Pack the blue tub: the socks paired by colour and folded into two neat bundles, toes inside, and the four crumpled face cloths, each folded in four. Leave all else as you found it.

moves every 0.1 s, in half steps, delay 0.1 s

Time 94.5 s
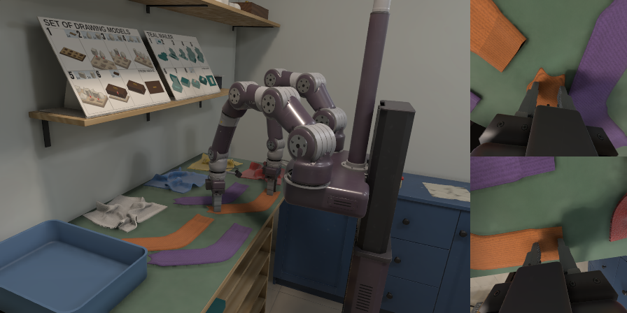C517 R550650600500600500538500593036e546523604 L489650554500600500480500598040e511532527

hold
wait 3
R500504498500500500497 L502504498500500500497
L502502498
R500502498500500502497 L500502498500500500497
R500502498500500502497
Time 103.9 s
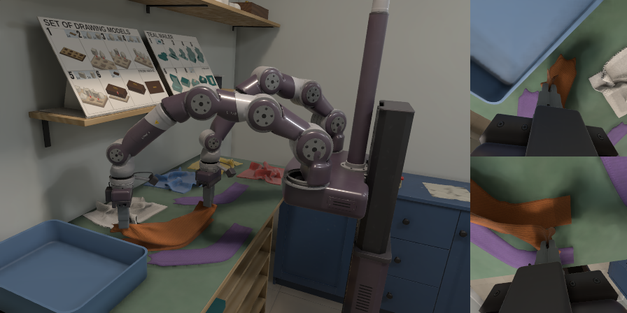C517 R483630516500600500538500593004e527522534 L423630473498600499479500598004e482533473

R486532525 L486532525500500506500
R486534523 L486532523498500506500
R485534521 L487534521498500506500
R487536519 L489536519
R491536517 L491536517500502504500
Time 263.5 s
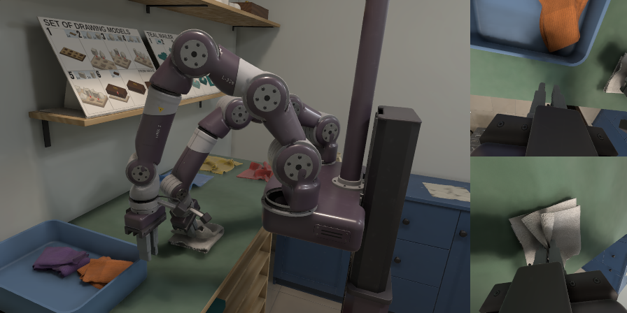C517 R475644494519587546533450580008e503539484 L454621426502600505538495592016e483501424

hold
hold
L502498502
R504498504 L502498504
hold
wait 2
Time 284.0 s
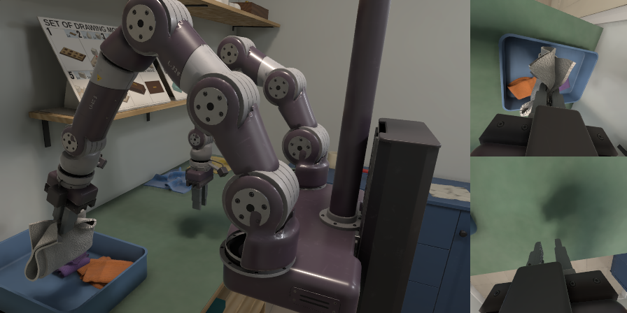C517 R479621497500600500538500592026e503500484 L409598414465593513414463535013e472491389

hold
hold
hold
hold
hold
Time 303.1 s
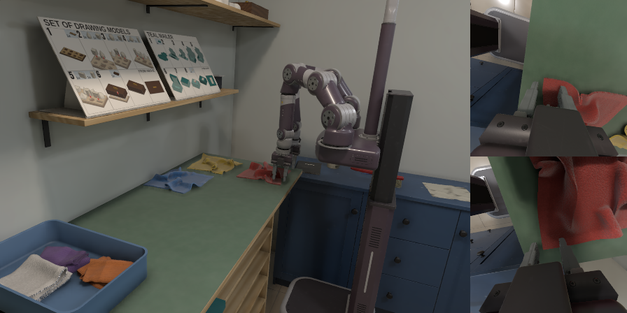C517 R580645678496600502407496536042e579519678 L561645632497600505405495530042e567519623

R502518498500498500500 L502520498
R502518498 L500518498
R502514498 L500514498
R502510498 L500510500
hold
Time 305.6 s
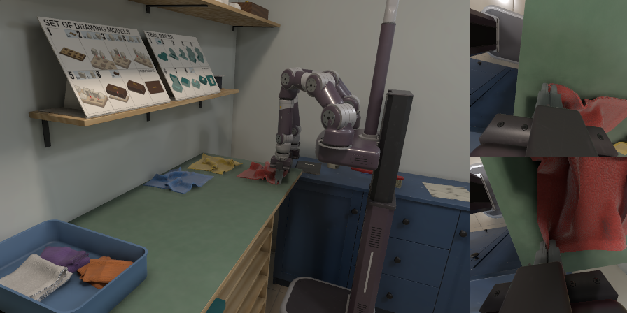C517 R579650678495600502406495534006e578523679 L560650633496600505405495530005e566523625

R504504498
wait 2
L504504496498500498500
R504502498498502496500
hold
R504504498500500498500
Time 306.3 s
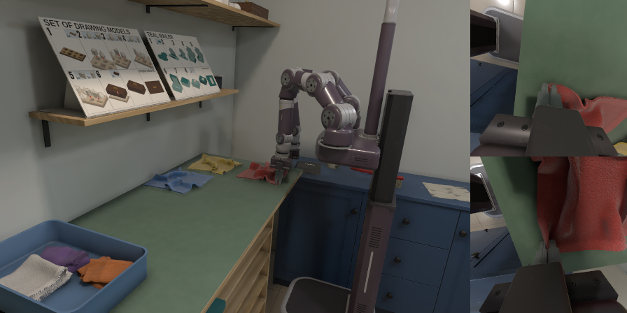C517 R579650678496600501406496535005e578523679 L560650633497600504405495530005e566523625

hold
hold
R502492498 L504492496
R500478500 L502478496498502498500
R496462500500502500500 L498462498500504498500
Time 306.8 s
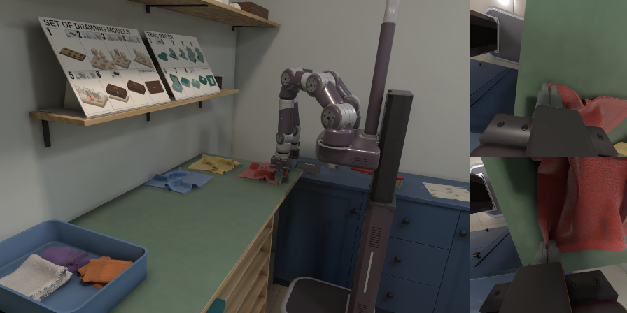C517 R579649678496600502406496534005e578521678 L560649632497600504405496530005e566521624

R494450500500504500500 L494452498500506500500
R492448501 L492448497500508500500
R490448501500502500500 L490448497500508500500
R488448503500502500500 L490450499500506500500
R486450503500502500500 L488452499500504500500
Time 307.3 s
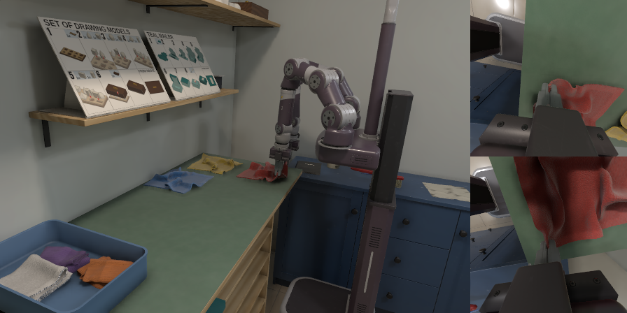C517 R577635679496600502407496537005e585507675 L558635632497600504407496536005e568509617

R486452503500502502500 L486452497500504500500
R484452503e535462483 L484452497500502502500
R482450501500500502500e539466483 L482452497e506464475
R480450501500500502500 L478452498500500502500e502464476
R478452504502500502500 L476454498e502468474
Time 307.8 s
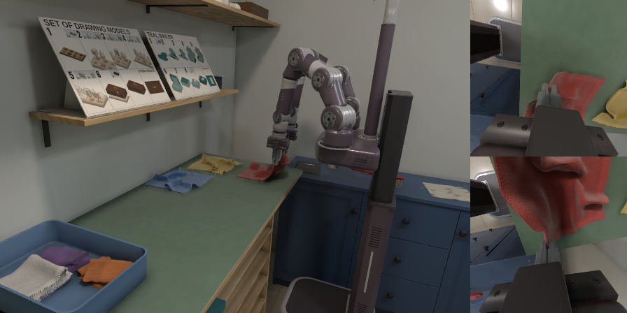C517 R572622680494600502408494537005e594497671 L553622632496600505407495538005e570498609

R478456506 L474456498502500502500
R476456504500500502500 L472454498
R476454504 L472456496500500502500
R476454504500500504500 L472456496500500504500
R476456504 L472456498502500504500
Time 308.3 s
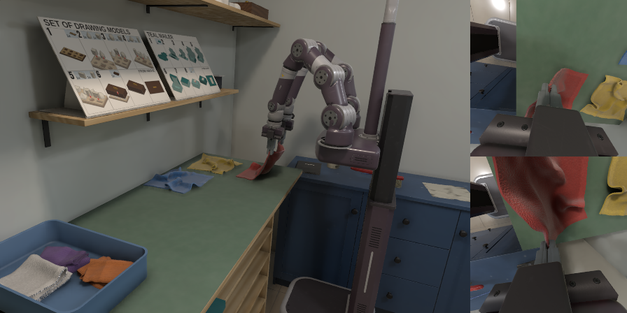C517 R566610682493600503408492537005e600490668 L545610631495600506408493537005e572491602

R474456506502502504500 L474456498
R474456506502500504500 L472458498502500504500
R472458504502500504500 L470458498502500506500
R472458504502500506500 L470458498502500506500
R472458504 L470458498502500504500
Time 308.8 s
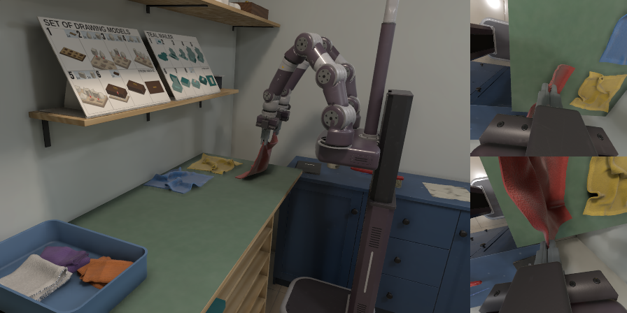C517 R558598683489599504408488538005e605485666 L537598631491599508408489537005e574486595

R472458506500500504500 L468460498502500504500
R470460506500500506500 L466460498502500506500
R468460506502500506500 L466460500502500506500
R470460506502500506500 L466460498502500504500
R470462506 L468462498502500504500
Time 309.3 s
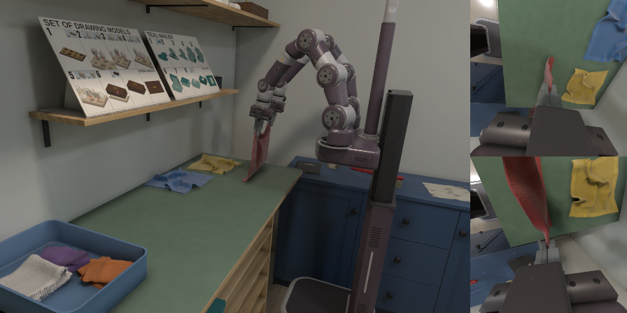C517 R549587685485599506409484537005e607483665 L528587631487599511408484537005e574484591

R474468506500500504500 L474470500502500504500
R482478503502500504500 L480480499502500504500
R492488501 L490488499
hold
hold
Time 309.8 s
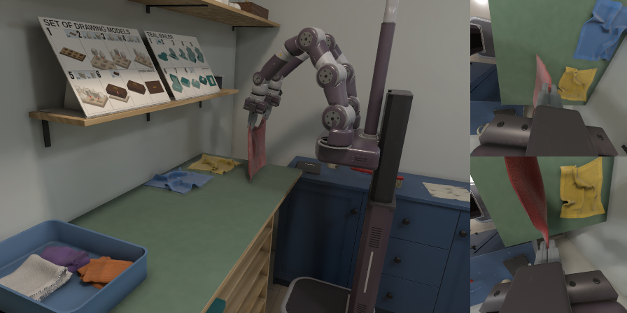C517 R544581686482598507409481537005e607483665 L522581631485598512409482536005e574483589

hold
R502498500
hold
hold
hold
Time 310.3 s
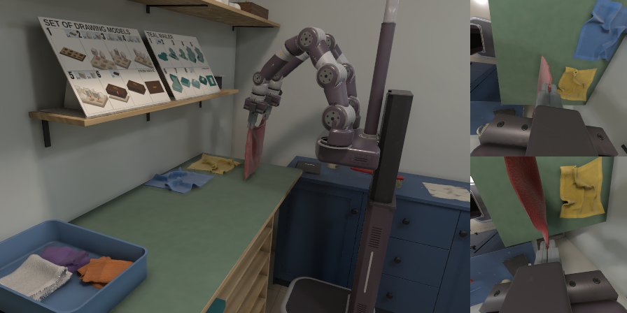C517 R544581686482598507409481537005e607483665 L522581631485598512409482536005e574483589

hold
hold
hold
hold
hold
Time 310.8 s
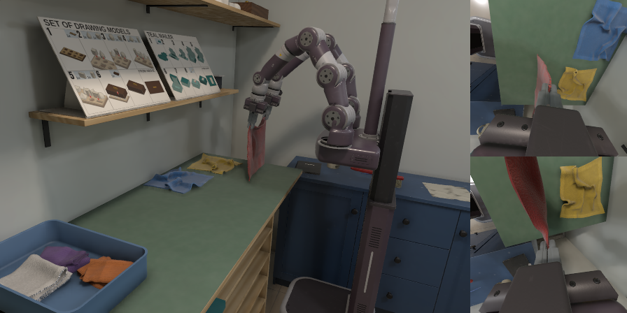C517 R544581686482598507409481537005e607483665 L522581631485598512409482536005e574483589

hold
hold
hold
hold
hold
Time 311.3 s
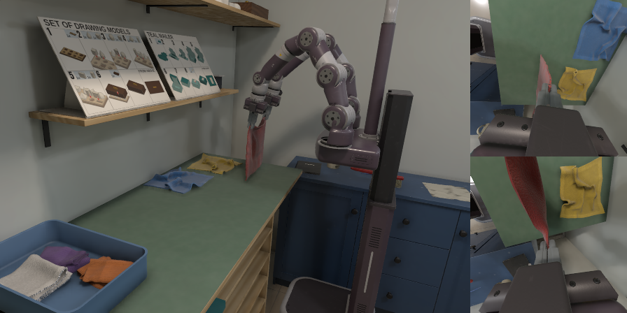C517 R544581686482598507409481537005e607483665 L522581631485598512409482536005e574483589

hold
hold
hold
hold
hold
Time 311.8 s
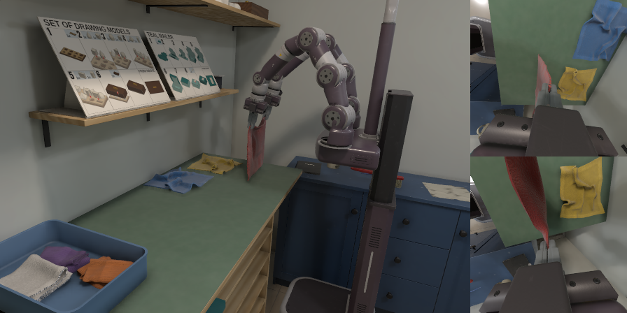C517 R544581686482598507409481537005e607483665 L522581631485598512409482536005e574483589

hold
hold
hold
hold
hold
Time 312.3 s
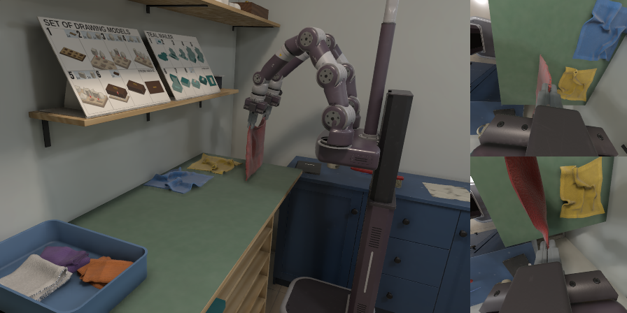C517 R544581686482598507409481537005e607483665 L522581631485598512409482536005e574483589

hold
hold
hold
hold
hold
R510504497 L508504495
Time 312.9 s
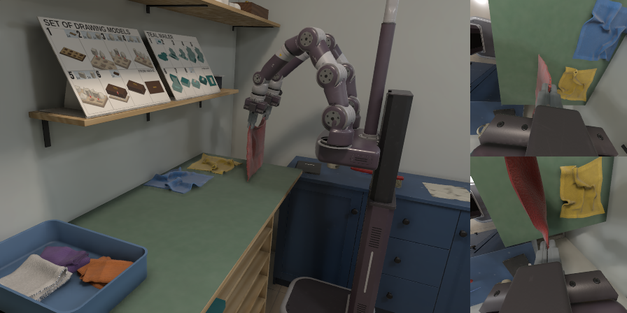C517 R544581686482598507409481537005e607483665 L522581631485598512409482536005e574483589

R518512495 L515512491498500500500
R525522490498502498500 L525520486498500498500
R531528488498502496500 L533528484
R533530488500500496500 L533530486498502498500
R535530487500500496500 L533530486498502496500
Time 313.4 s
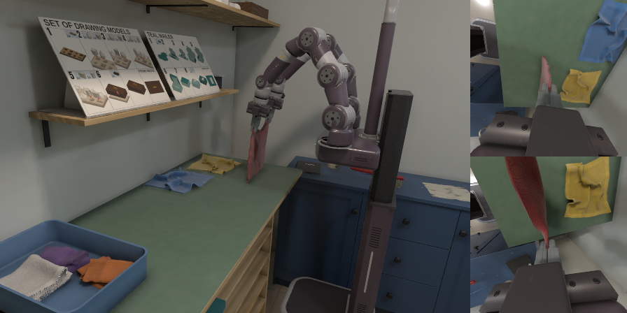C517 R550587684484599506409483538005e607483664 L527587628486598511409483537005e575483590

R535530485498500496500 L533530486498500496500
R533530486498500496500 L533530486498500496500
R533530488500500496500 L533530486498500496500
R533532486500500496500 L533530486498500496500
R533532486498500496500 L533530486498500496500
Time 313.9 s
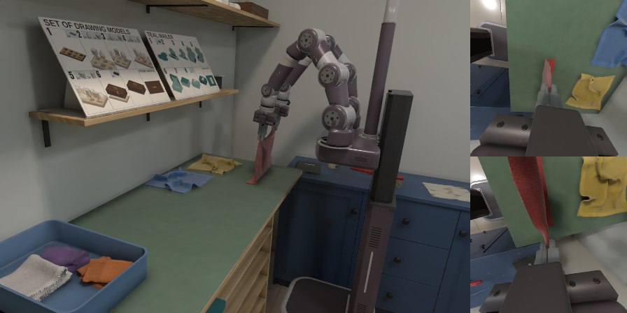C517 R559596681488599505408487538005e607484665 L536596625490599509408488537005e575485591

R533532486498500496500 L533530486498500496500
R533530486498500496500 L533532486498500496500
R531530486498500496500 L533532486498500496500
R531532486498500494500 L533532486498500496500
R533532486 L533530486498500496500
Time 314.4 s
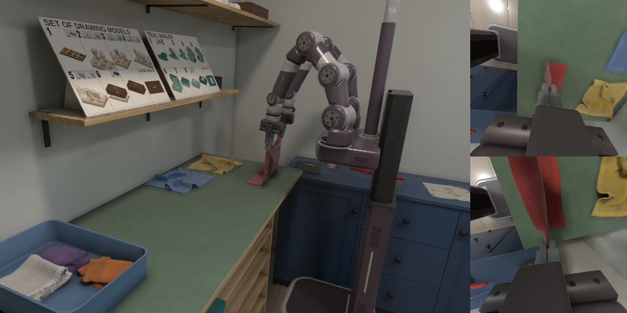C517 R567605678492600503408491538005e604487665 L545605621494600506408492537005e573488595

R533532488500500496500 L531530486496500496500
R533532488500500496500 L533532486
R531532486498500496500 L533532486498500496500
R529530486498500496500 L531530488498500496500
R525526488500500496500 L525526488498502496500
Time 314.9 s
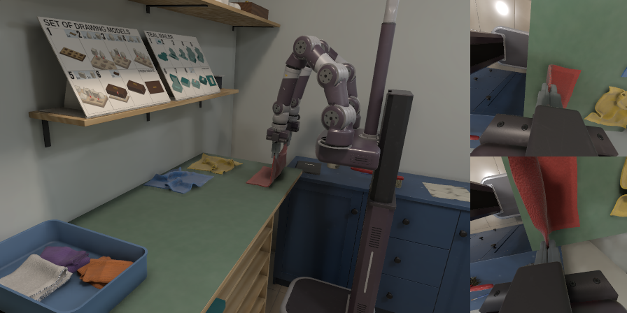C517 R576614674496600501408495538005e599492666 L553614618497600503407496537005e571492599

R520518493500500496500 L517518491
R512508495 L512508495
L506500498
hold
hold
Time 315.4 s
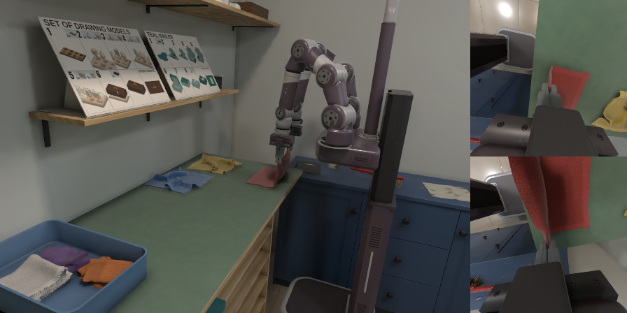C517 R579618673498600501407497538005e598493667 L556618616498600503408497538005e571493601

hold
hold
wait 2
R496500502498500498500 L494502502498500496500
R488504505498500496500 L486504507496500494500
R479508510497500492500 L479508512495500492500
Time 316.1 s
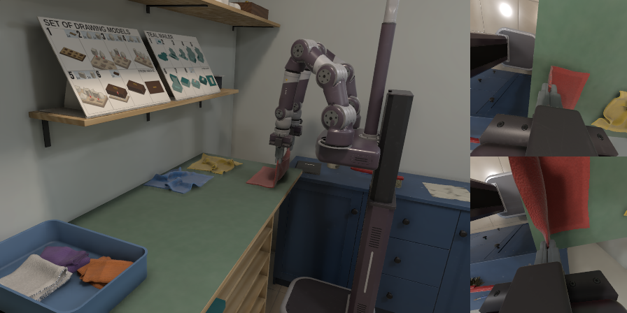C517 R578618673499600500407499538005e596494668 L555618617500600502408499538005e569495602

R473512514497500488500 L473512512495500490500
R471514516495500488500 L469514512495500490500
R473514514495500490500 L471514514495500490500
R473514514497500490500 L473516514495500490500
R475518514497500490500 L473516512495500490500
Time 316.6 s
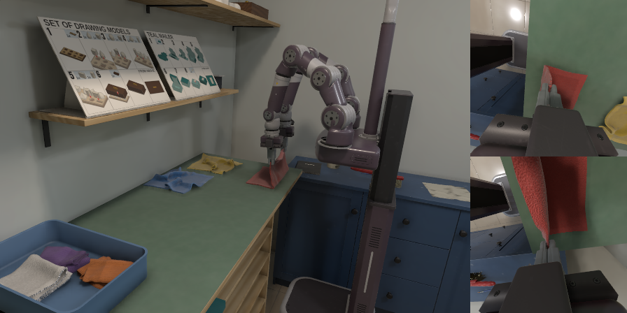C517 R570622677509600496408509538005e588501671 L547622621509600497408509538005e561501605

R475520512495500490500 L473518512495500490500
R477520512495500490500 L473520512495500490500
R479522512495500490500 L475524512495500490500
R479524512497500490500 L479526512497500488500
R481526511497500490500 L479526512497500490500
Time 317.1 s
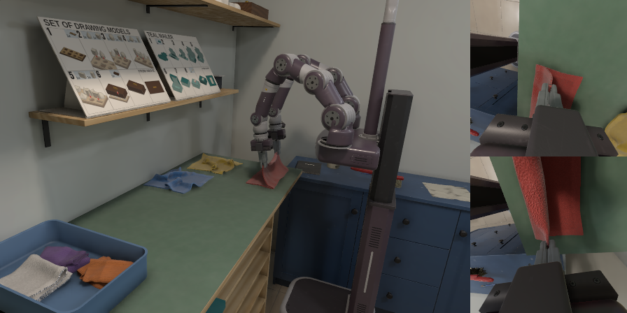C517 R563628681519598492409520537005e580510675 L539628625519598492409520537005e553512608

R483528509495500490500 L481526509495500490500
R485530509495500490500 L482530507495500490500
R485532509497500490500 L482532507497500492500
R488532507497500492500 L486532507497500492500
R490534505497500492500 L488532507497500492500
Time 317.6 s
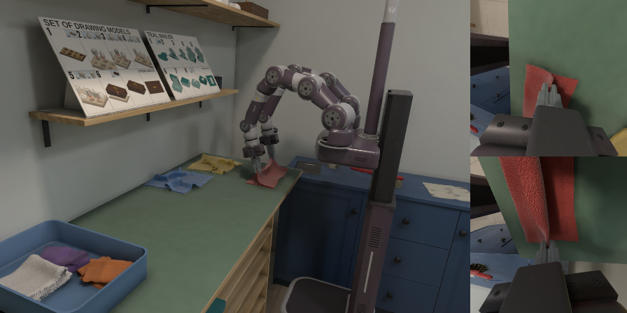C517 R558637684528595489412531536005e574523678 L534637627528595489412530536005e546524611

R492536505497500492500 L490534505497500492500
R494534504498500494500 L492536505498500494500
R496528502498500496500 L496530502498500496500
R498520500 L498520502500500496500
R500510500500500498500 L500510500
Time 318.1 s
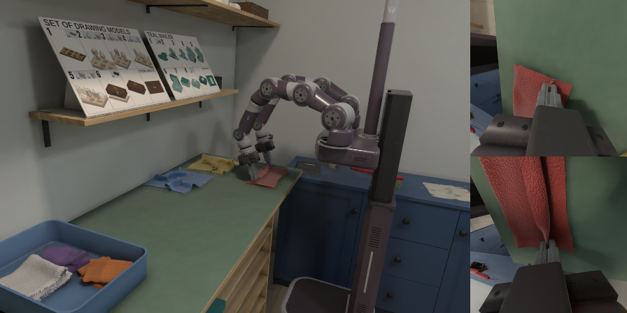C517 R556646685534593486414537535005e570534680 L531646629534593486414537535005e542535613

hold
hold
L504500496498500500500
hold
hold
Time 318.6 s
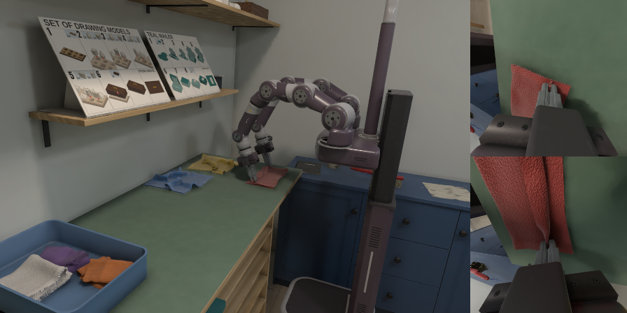C517 R556647686535593486414537535005e570534680 L531646629534593486414537535005e542536613

R498498500 L502500498
R494498502
R492498505 L502502500
R494498504
L502500498
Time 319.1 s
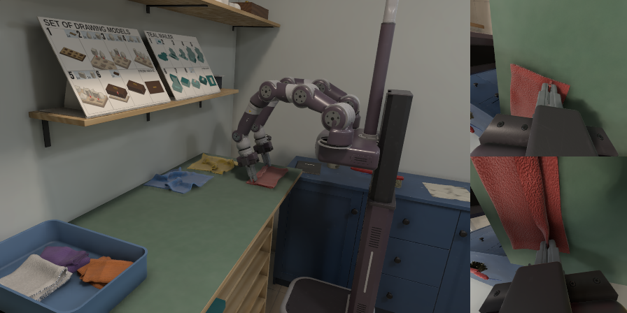C517 R554647687535593486414537535005e569535681 L531647630534593486414537535005e542536613

hold
hold
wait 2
R500496500500500502521 L502498498500500500522
R498494500 L500496498502500502500
R498494500502500504500 L498494500502500504500
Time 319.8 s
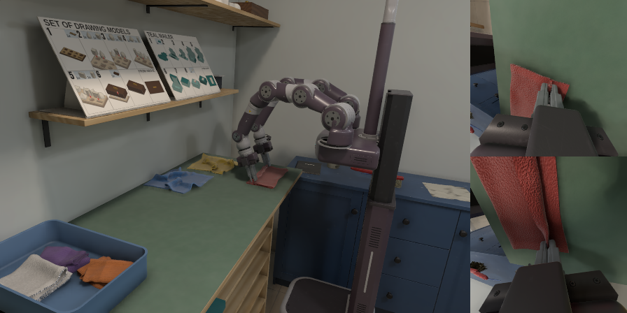C517 R554646687534593486414537535018e570535681 L531647629534593486414537535027e542536613

R494494500502500506500 L496492502502500506500
R488496503505500510500 L488496505503500510500
R478498508505500514500 L478498508505500514500
R471498512505500516500 L469498512507500516500
R467498514507500516500 L465498515507500518500
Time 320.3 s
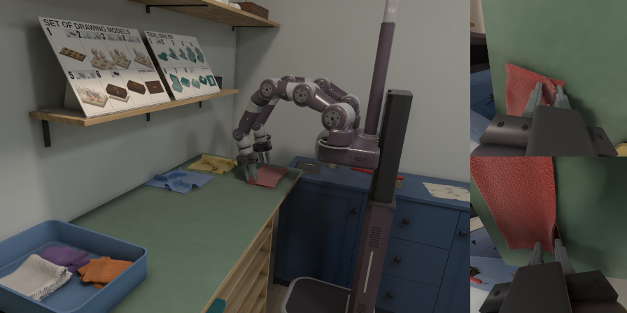C517 R550646688526596489411528536026e570532680 L527646631526596489411528537027e543533613

R465498515507500518500 L465498515507500518500
R465494513507500518500 L467494512507500518500
R473478510507500516500 L473480510507500516500
R478462508507502516500 L480464507507500514500
R490454505505508514500 L488456503505504512500
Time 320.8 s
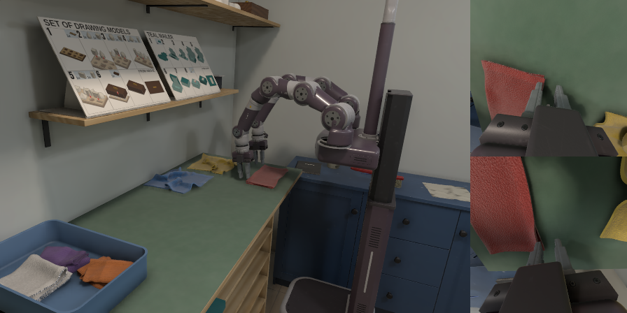C517 R540643692511599496408512538026e572528680 L517643635511599496408512538027e544528612

R500454500505514510500 L496454498505508510500
R504458500504522506500 L500458494503510508500
R508464499502528504500 L499464488502512506500
R516470499502530504500 L497470484502516506500
R520474497502528506500 L499474482502516504500
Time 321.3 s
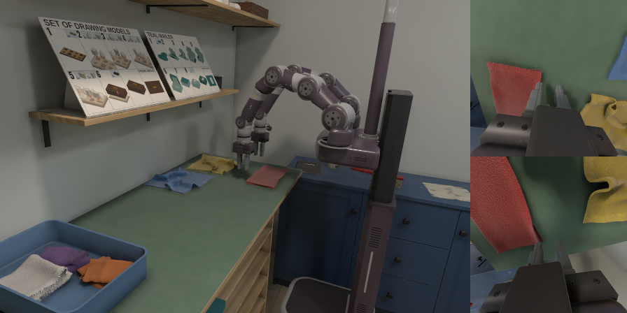C517 R541632693503600498417503555026e577517678 L516632633503600499411503546027e548518608

R520480497502522504500 L501480482502512504500
R518486497502516502500 L501488486
R512492497 L501494490500504500500
R504498498500502500500 L502498496500502500500
hold
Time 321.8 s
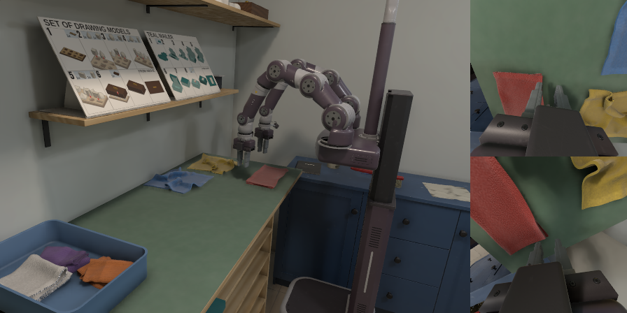C517 R545629692500600500426500567026e580513678 L515629630500600500416500554027e548514606

L502498500
R504498498500500500522 L502496498500500500533
R508498497500508500500 L501494488500506500500
R512498495500516500500 L500492478500512500500
R517498491498524500500 L500490466500520500500
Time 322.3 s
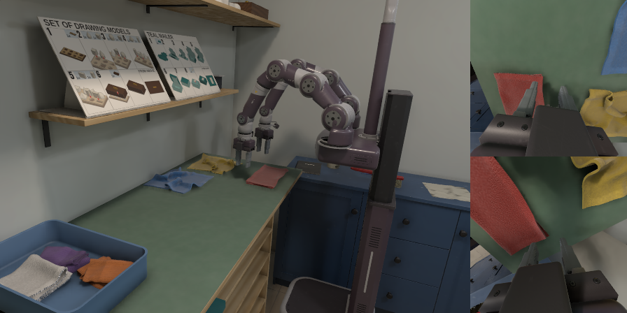C517 R545629692500600500429500570048e580512678 L515628629500600500417500556060e548513605

R523500488498532500500 L499488458500526500500
R523502490498536498500 L501486452500528500500
R523504490496536498500 L501486452500528500500
R523504488496536498500 L503488452500528500500
R521504490498536500500 L503488452498528500500
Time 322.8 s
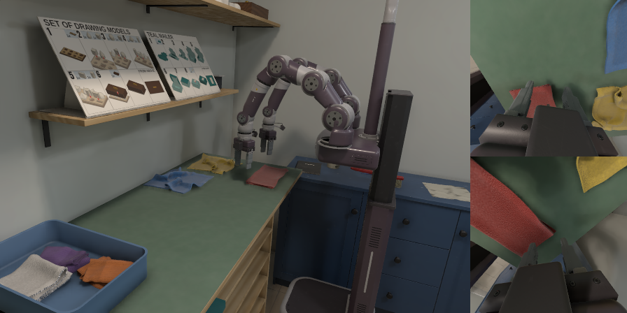C517 R551630689501600497454503589048e581511678 L515625617500600501433499575060e548508597

R519506491498534500500 L503488452498526500500
R521508490498534498500 L503492452500526500500
R519506491498536498500 L503492452500528500500
R517506491498536500500 L505492452498528500500
R517510491496532500500 L505494452498530500500
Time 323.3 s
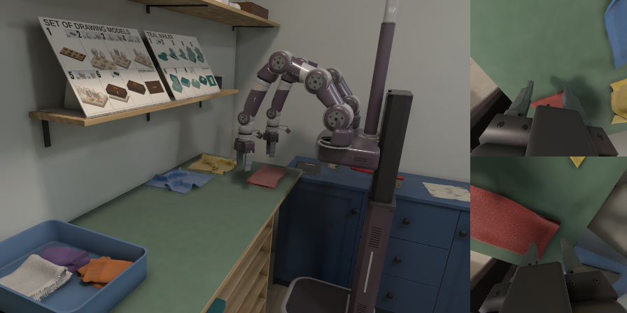C517 R556632687500600496487504599048e582511678 L515623604500600501455499590060e548505589

R517512491496530500500 L507494451500532500500
R515514491496530500500 L506494449500534500500
R515516491496528500500 L508496447500536500500
R515520489496528500500 L508496449500536500500
R515522489498528500500 L510496449498536500500
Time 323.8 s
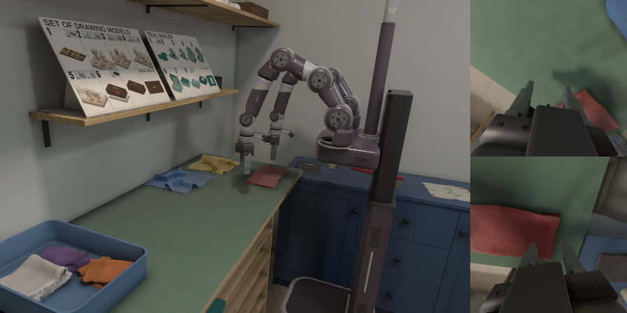C517 R560636685499600492516508598048e582514679 L517622590500600501486499599060e547502580

R512522493498526502500 L509496451498536500500
R510524493496526502500 L509496451498536500500
R508526495496522500500 L507498455500532500500
R508526497498516500500 L505498460500530500500
R504528500498510502500 L505498462498528500500
